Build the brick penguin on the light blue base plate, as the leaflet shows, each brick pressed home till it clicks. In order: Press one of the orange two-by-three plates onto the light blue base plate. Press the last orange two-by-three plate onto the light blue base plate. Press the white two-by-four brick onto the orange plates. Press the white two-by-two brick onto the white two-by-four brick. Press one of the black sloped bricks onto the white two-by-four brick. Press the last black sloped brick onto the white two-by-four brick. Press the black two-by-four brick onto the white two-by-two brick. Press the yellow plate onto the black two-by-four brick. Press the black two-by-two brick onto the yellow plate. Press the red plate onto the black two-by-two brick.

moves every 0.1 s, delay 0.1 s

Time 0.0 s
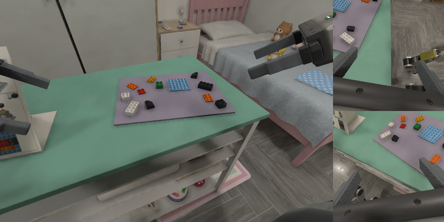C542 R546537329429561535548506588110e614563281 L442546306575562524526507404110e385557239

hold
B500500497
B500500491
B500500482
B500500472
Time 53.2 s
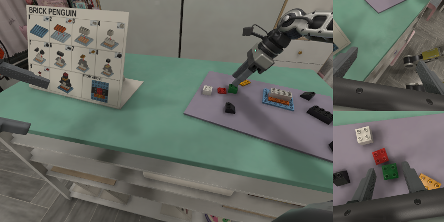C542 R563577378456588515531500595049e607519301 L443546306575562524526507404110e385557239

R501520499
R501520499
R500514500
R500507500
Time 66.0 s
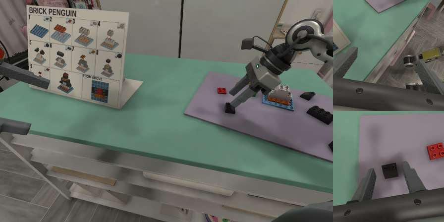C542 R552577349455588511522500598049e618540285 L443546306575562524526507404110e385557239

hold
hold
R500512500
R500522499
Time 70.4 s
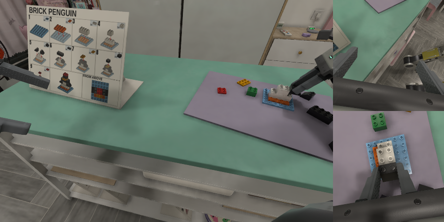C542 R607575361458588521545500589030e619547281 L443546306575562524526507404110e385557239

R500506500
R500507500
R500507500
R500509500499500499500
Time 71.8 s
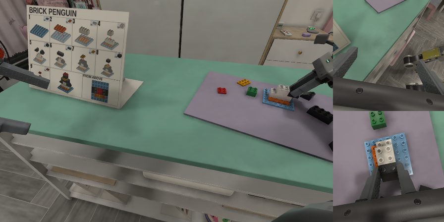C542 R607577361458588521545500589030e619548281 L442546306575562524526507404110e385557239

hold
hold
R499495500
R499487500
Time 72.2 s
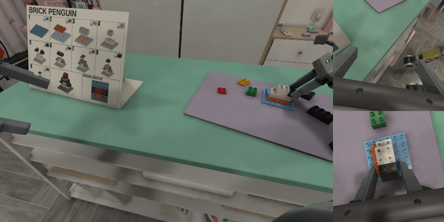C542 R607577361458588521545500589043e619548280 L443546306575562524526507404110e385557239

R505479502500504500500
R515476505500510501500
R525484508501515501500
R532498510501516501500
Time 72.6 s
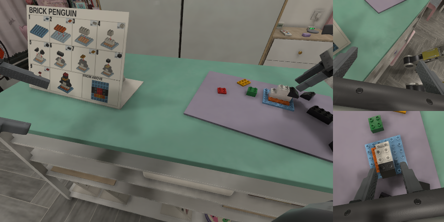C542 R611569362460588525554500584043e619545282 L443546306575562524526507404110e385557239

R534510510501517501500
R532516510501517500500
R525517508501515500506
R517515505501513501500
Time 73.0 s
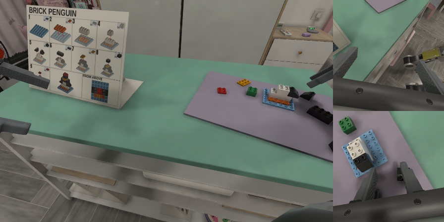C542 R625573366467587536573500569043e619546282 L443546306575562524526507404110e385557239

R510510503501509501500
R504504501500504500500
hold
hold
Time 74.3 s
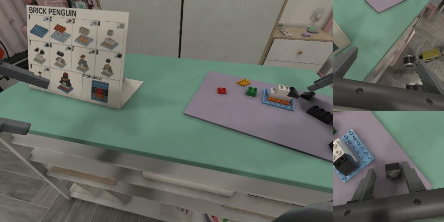C542 R629578367470587540580500560049e619548281 L443546306575562524526507404110e385557239

R504522501e500505494
R501514500
R500507500
hold
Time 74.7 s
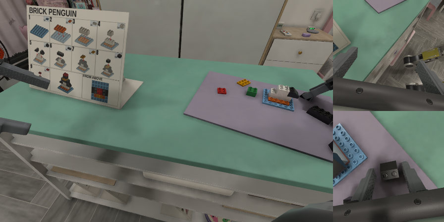C542 R629585368471587540582500558049e619550279 L443547306575562524526507404110e385557239

hold
R500500500500500500486
hold
hold
hold
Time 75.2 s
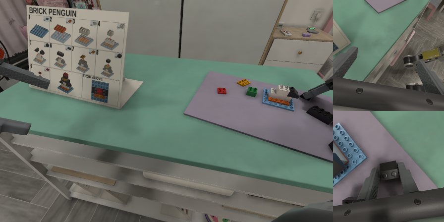C542 R629585368471587540582500558035e619550280 L443547306575562524526507404110e385557239

R500500500500500500465
hold
R500498500
R498488500
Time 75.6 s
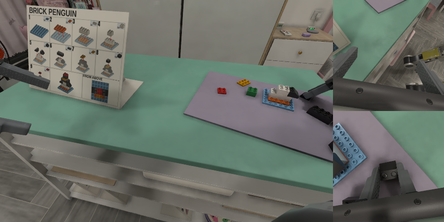C542 R629585368471587540582500558030e619550280 L443547306575562524526507404110e385557239

R494475501500499499500
R482465500500493499500
R469462500500486500500
R457468500500483501500
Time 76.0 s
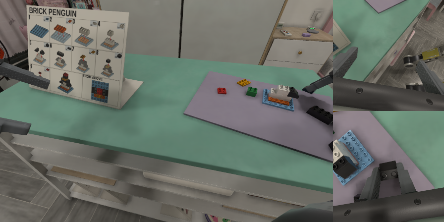C542 R626576368470587539579499561030e619547281 L443547306575562524526507404110e385557239

R449479500500482501500
R447491500500482500500
R450500499500483500500
R462506499500485501500
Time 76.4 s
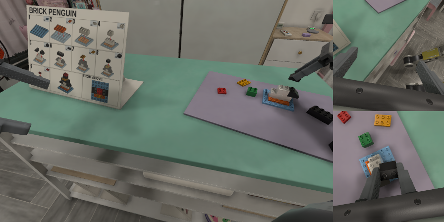C542 R603566368461587529558499581030e619542284 L443547306575562524526507404110e385557239

R475509499500487501500
R487507500500492501500
hold
hold
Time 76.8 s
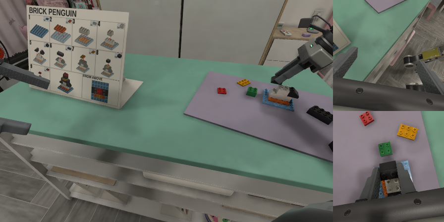C542 R593569367456587522545500589030e618540285 L443547306575562524526507404110e385557239

hold
R500505500
R500510500
R500513500
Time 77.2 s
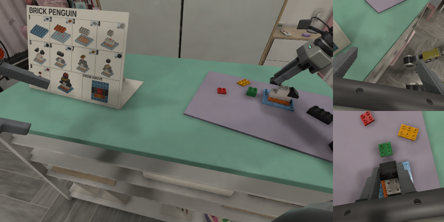C542 R593571367456587523545500589030e618541285 L443547306575562524526507404110e385557239

R500512500
R501510500
R501508500
R501506500
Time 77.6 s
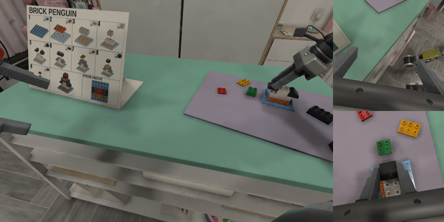C542 R593575367456587523545500589030e619542284 L443547306575562524526507404110e385557239

R501506500
R500507499
R500508499499500500500
R500509499
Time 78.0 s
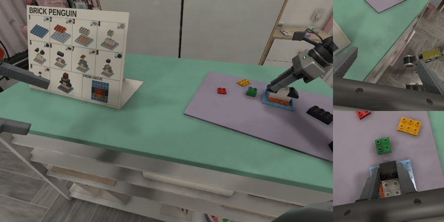C542 R593577367455587523545500589030e619543284 L443547306575562525526507404110e385557239

R500509499498500499500
hold
hold
R500505499500500500500
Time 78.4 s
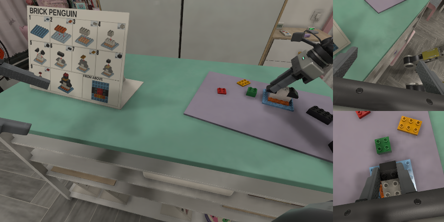C542 R594577368456587522545500589030e619542285 L443547306575561525526507404110e385557239

R500502499
R500501499
hold
hold
R500501500500500500514
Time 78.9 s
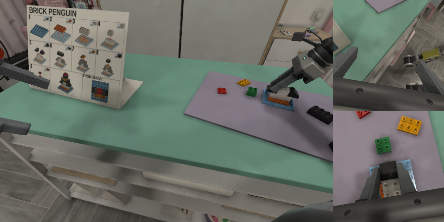C542 R593577367456587523545500589030e619543284 L442547306575562524526507404110e385557239

R500501500500500500513
hold
hold
R500494500
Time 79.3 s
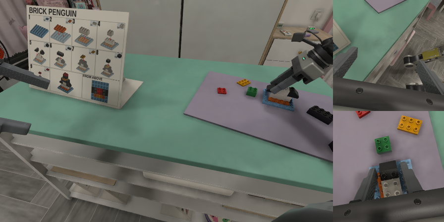C542 R593578367456587523545500589043e619543284 L443546306575562524526507404110e385557239

R500484500
R506479494500503500500
R518482483500510500500e503518484
R528488474500516500500e503529476
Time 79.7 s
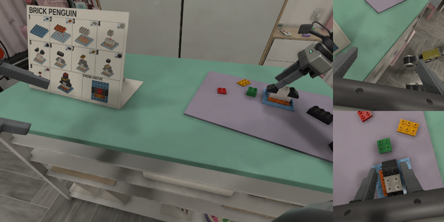C542 R597570364457587526551500586043e619546281 L443547306575562524526507404110e385557239

R532493470499518500500e500532476
R532497470499518500506e498530476
R532502470500517500500e498525475
R531508471500517500500e500518470
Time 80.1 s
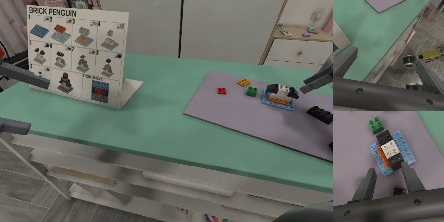C542 R609568353464587535570500572049e619556274 L443547306575562524526507404110e385557239

R528515473499517500500e499516469
R522518479499516500500
R515517488500514500500
R508512494500510499500
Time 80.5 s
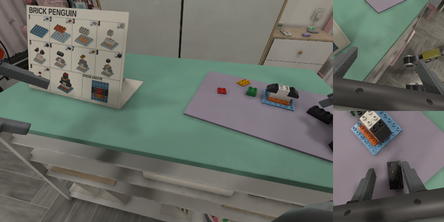C542 R620574343474586543585500552049e618564261 L442546306575562524526507404110e385557239

R503506497
hold
hold
hold
R502511502
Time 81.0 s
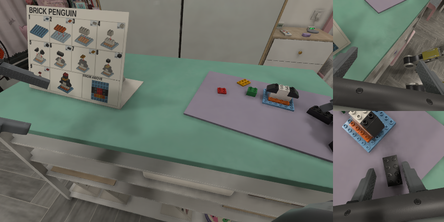C542 R622577341477587544588499547049e617567258 L443546306575562524526507404110e385557239

R503522503
R503522502500499501500
R501514501
R500507500500500500500
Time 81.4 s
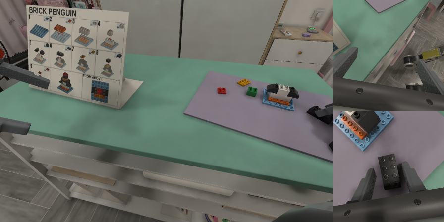C542 R623583342476587544588500547049e616569257 L443546306575562524526507404110e385557239

hold
hold
R500500500500500500486
hold
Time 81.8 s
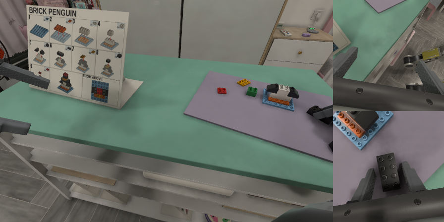C542 R623585342476587544588500548049e616569256 L443546306575562524526507404110e385557239

hold
hold
R500500500500500500465
hold
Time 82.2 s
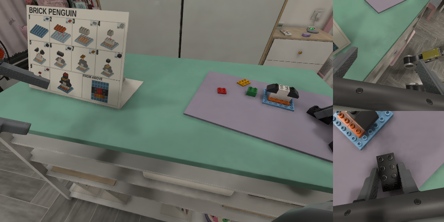C542 R623585342476587544588500548030e616569256 L443546306575562524526507404110e385557239

R500498500
R499490500
R498481502500499500500
R493472506500493500500
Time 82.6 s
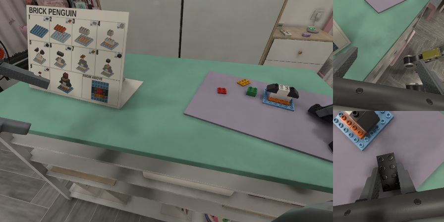C542 R622582342476587544588500548030e616569257 L443546306575562524526507404110e385557239

R488467511500486500500
R482469517500483500500
R477475522500483500500
R474483526500483500500
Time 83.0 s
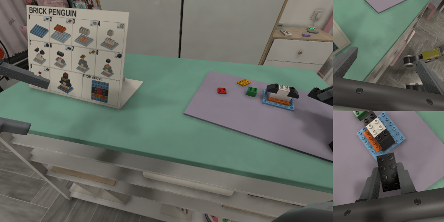C542 R616569348468587538577500564030e619560266 L443546306575562524526507404110e385557239

R473489528500483500500
R473497527501483500500
R475503525501484500500
R482507519500486500500
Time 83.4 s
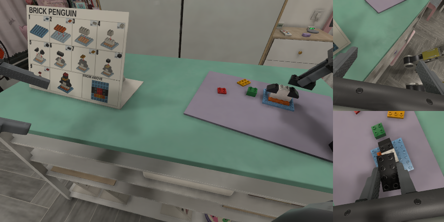C542 R603566361459587527555500583030e620546280 L443546306575562525526507404110e385557239

R488508512500488500500
R494506505501493500500
hold
hold
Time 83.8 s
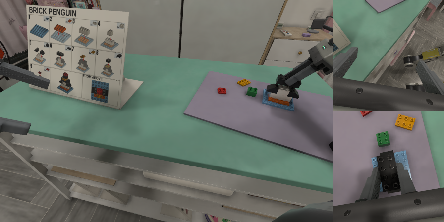C542 R600569364456587523545499589030e619542283 L443546306575562524526507404110e385557239

hold
R500504500
R500507499
R500508499
R500507500
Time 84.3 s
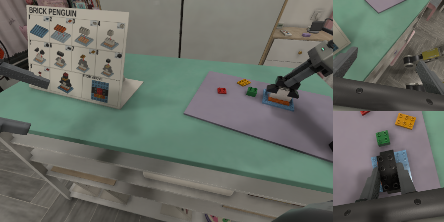C542 R600570364456587523545499589030e619543282 L442546306575562524526507404110e385557239

R500510500499500500500
R500513500498500500500
R501518499497500499500
R501522499
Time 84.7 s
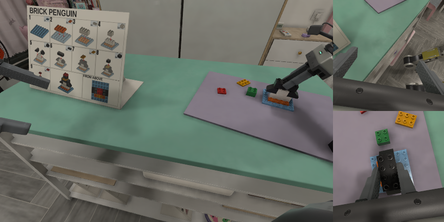C542 R600572365456587523545500589030e620543283 L443546306575561525526507404110e385557239

R501520499497500499500
hold
R501515499497500499500
R501510499498500499500
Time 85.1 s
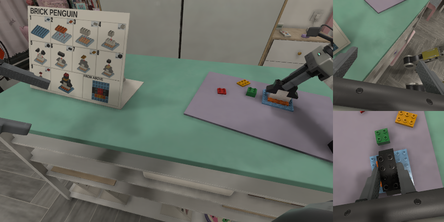C542 R600573365456587523545500589030e620543283 L443547306575561525526507404110e385558239

R501509499
hold
hold
R500505500499500499500
R500501500500500500514
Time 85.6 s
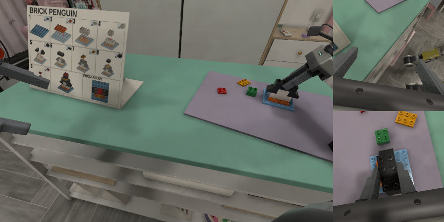C542 R600573364456587523545500589030e620543282 L443546306575561525526507404110e385557239

R500500500500500500513
hold
hold
R500498500
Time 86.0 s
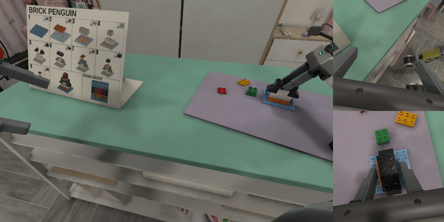C542 R600572364456587523545500589043e619544282 L443546306575562524526507404110e385557239

R500489500
R498479502
R493471510500506500500
R487471519500512500500
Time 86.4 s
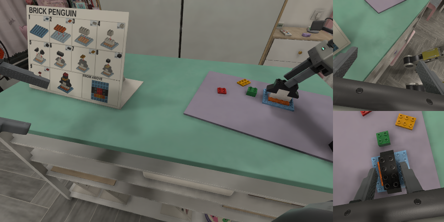C542 R599566365456587523546500589043e619540284 L443546306575562524526507404110e385557239

R480486528501515501500
R475504534501515501500
R475517535501515501500
R476523534501515501522
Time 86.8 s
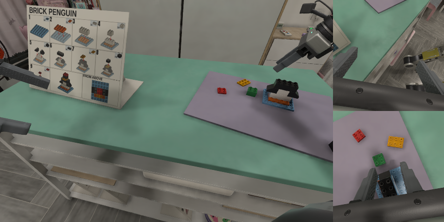C542 R590563377462586533564499577043e616531290 L443546306575562524526507404110e385557239

R479527531501515501500
R482527527501515501500
R486523520501514501500e492495511
R491516514501511501500
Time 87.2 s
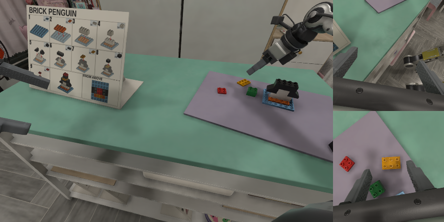C542 R581573390469586541580500561065e612524297 L443546306575562524526507404110e385557239

R496509507501506501500
hold
R500501500
hold
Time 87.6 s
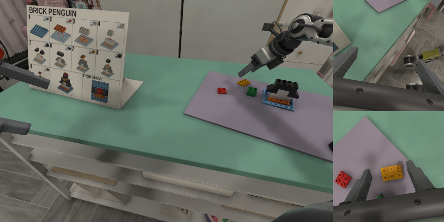C542 R579576393471585544584500554065e611524298 L443546306575562524526507404110e385557239

R500503500
R501513500500501500500
R501524501
R501523501500501500500
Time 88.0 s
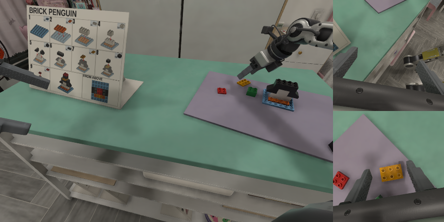C542 R580582393472585544585500553065e611525299 L443546306575562524526507404110e385557239

R501515500
R500507500
hold
hold
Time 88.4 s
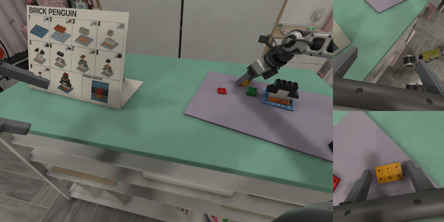C542 R580586393472585545585500553065e610525299 L443546306575562524526507404110e385557239

R500499500500500500486
hold
R500500500
hold
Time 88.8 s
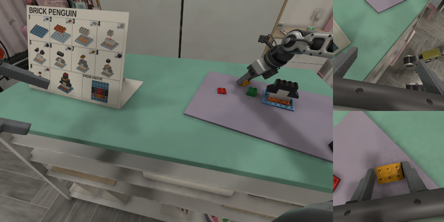C542 R580586393472585545585500553051e610525299 L443547306575562524526507404110e385557239

R500500500500500500460
R500500500500500500460
R501499499500500500490
R503489495500500500490
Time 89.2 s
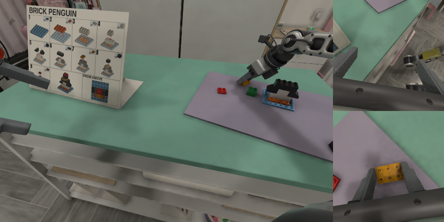C542 R580586393472585545585500553046e610525299 L443547306575562524526507404110e385557239

R507478489500499500490
R513469479500492500500
R518465470500484500500
R522464464500481500500
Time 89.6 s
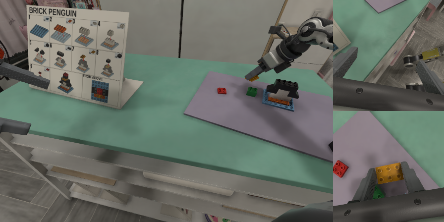C542 R585573384467585542578500562046e616531291 L443547306575562524526507404110e385557239

R523467461499480500500
R524475460499480500500
R524484461499480499500
R518498470499482499500
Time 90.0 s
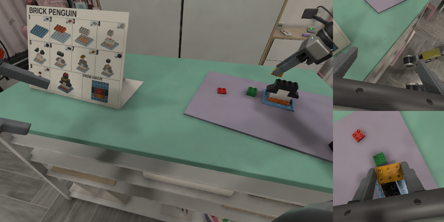C542 R596562368457585531557499582046e619542284 L443546306575562524526507404110e385557239

R510509481499486500500
R505509491499492500500
R502504496500497500500
hold
